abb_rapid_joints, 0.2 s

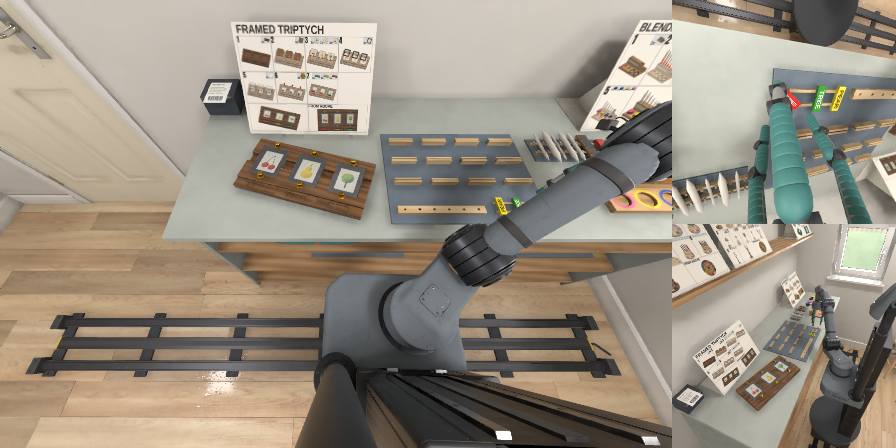R joints 46 14 38 57 -37 121 27, 376 -425 56, -5 24 -97, -78 60 19, 77. Torso joints 549. Base. Camera 4 171 564, 47 1 -89, 3 -100 0
MoveAbsJ [45.6,14.4,38.5,57.0,-37.0,120.9,27.2], vmax, fine, tool0;
g_MoveTo 76.9;
Set_torso [549.4];
Set_base [0.0,0.0,0.0];

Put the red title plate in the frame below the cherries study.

MoveAbsJ [44.0,17.0,38.4,60.4,-33.8,115.8,29.2], vmax, fine, tool0;
Set_base [0.0,0.2,0.0];
